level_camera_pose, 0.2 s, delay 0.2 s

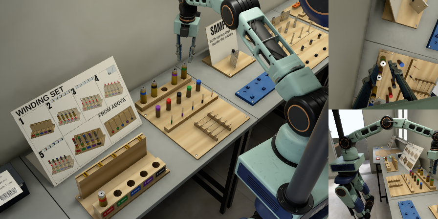R 98 907 1259, 0 100 0, 96 0 -29, 36. Base. Camera 1049, 1 70 72, 100 -1 0
R525727565500600500596500471036 B500500500

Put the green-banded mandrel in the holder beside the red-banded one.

R524732565499600501596501471036
